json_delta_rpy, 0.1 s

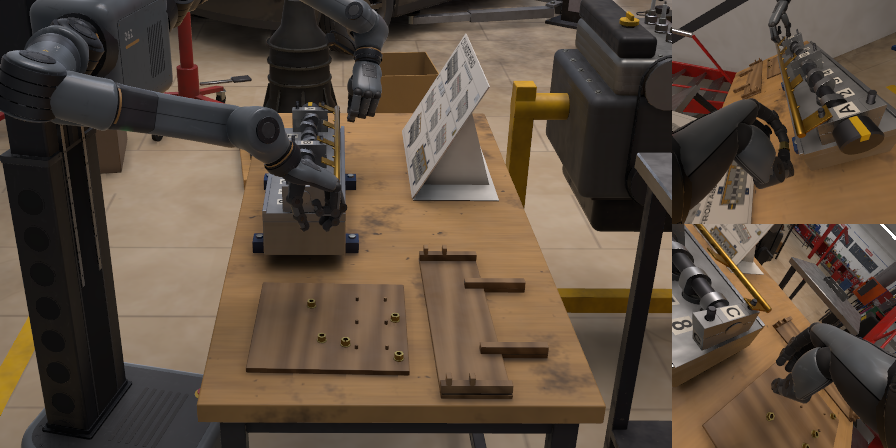R 541 -241 142, 0 0 -100, 83 56 0, 21, tips 17 28 124, 25 65 125, 6 65 125, -13 40 67. L 486 290 136, -22 -11 -97, -42 91 -1, 0, tips 17 -32 108, 25 -54 109, 6 -44 67, -13 -42 59. Base. Camera 926 -1641 865, -21 87 -45, 97 24 0

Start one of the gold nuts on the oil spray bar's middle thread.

{"left": {"position": {"x": -10.7, "y": 24.0, "z": -9.2}, "rotation": {"roll": 0.0, "pitch": -0.2, "yaw": 2.2}, "grip": 0.01, "middle": {"middle_x": 0.0, "middle_y": 0.0, "middle_z": 1.0}}}
